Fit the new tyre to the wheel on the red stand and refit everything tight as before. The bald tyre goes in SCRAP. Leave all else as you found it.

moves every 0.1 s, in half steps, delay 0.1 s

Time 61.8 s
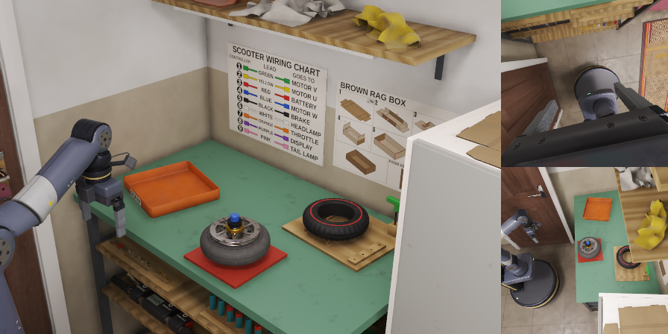C527 R413705570500600500580500440110e374669498

hold
R500496500
R501490498e500492500
R501482498e498482499
R501474498e498472499
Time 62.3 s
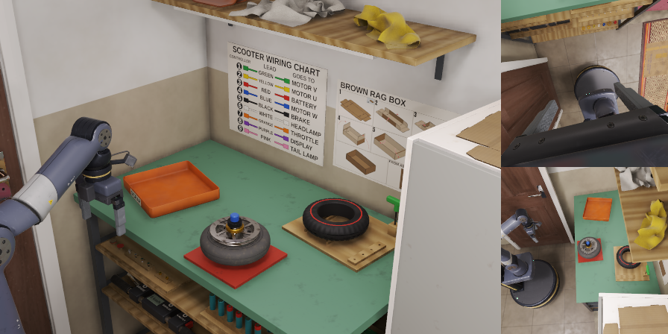C527 R413703570500600499580500440110e374669499

R500466500e498464499
R500458500e500458500
R498452499e500458500
R500448497e502458501
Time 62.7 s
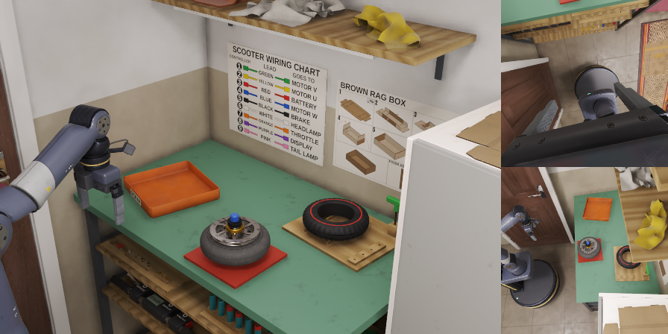C527 R413695570500600499580500440110e374661499

R501450498e502458501
R501456498e502458501
R501458498e500458500
R501460498e500458500
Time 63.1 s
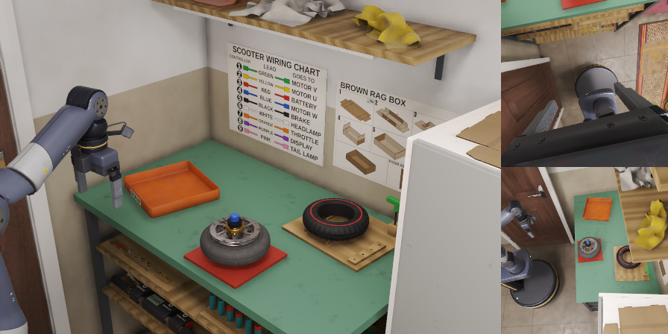C527 R413685570500600500580500440110e374652499

R500458500e500458500
R500460500e500458500
R501458498e500458500
R500456497e500458500
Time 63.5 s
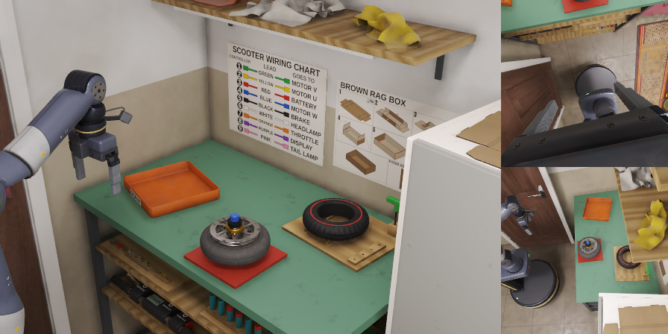C527 R413676570500600499580500440110e374643499

R500458497e500458500
R500460500e500458500
R500458500e500458500
R501454498e500458500
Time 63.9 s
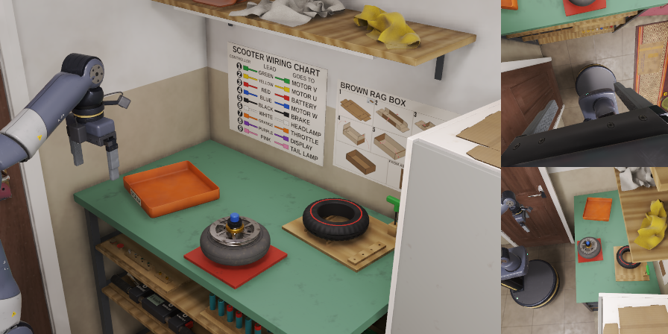C527 R413667570500600499580500440110e374634499

R501458498e500458500
R501460498e500458500
R501458498e500458500
R500458497e500460500
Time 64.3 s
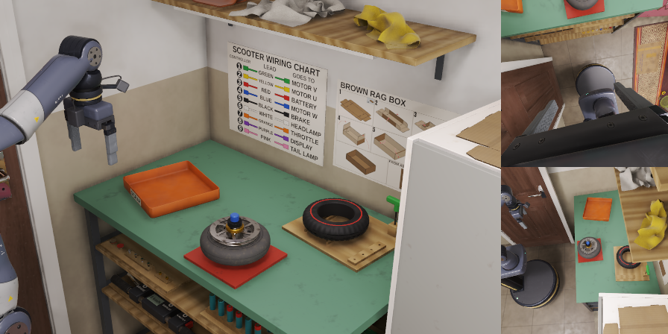C527 R413657570500600499580500440110e374624499

R498458499e500460500
R500460500e500460500
R501460498e500458500
R501460498e500458500
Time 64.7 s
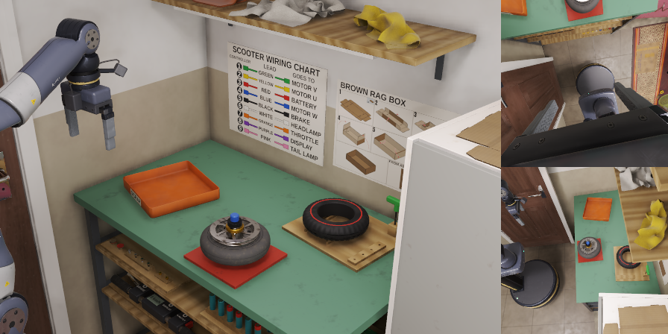C527 R413648570500600499580500440110e374616499

R501460498e500460500
R501458498e500460500
R501460498e500460500
R500464500e498458499
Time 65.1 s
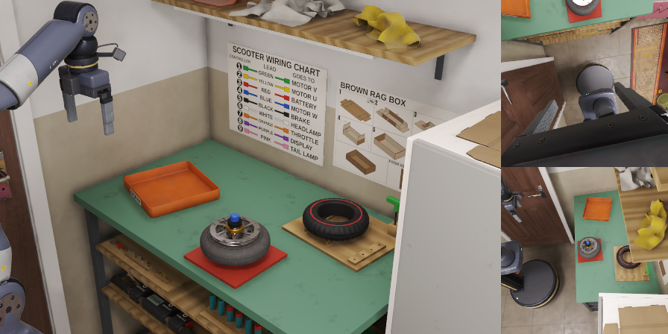C527 R413639570500600499580500440110e374607499

R500472500e498460496
R500482497e498472496
R500490497
hold
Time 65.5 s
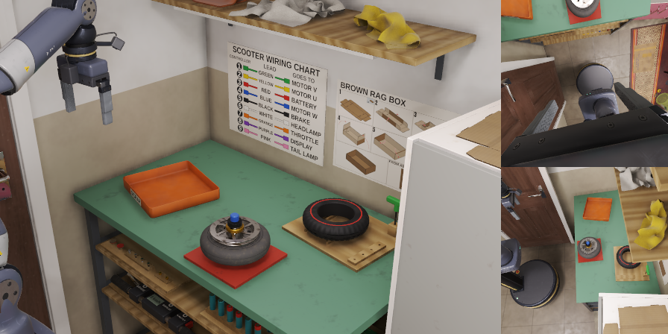C527 R413634570500600499580500440110e374599498

hold
hold
R501498498
B503499499
B511498497
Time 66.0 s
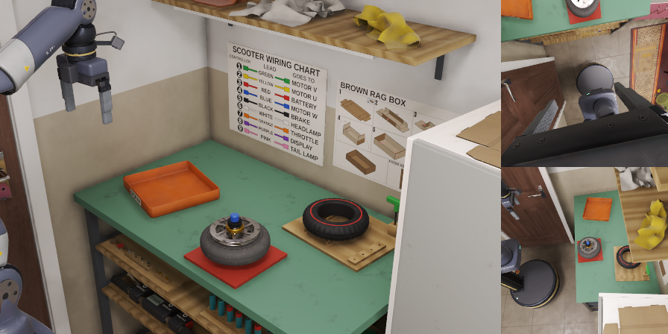C527 R413634570500600499580500440110e374599498

B522496495
B532493492
B541491490
B549490488
